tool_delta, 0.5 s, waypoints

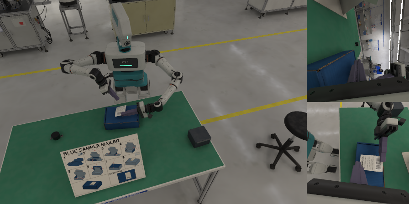R -281 1008 1005, 42 91 2, 4 0 -100, 0. L -230 1054 891, -97 21 -9, -21 -98 -2, 0. Base. Camera 1182, -1 72 69, 100 1 0

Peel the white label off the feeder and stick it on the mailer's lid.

R496526551502500494501 L500473506500500500499 B500500500
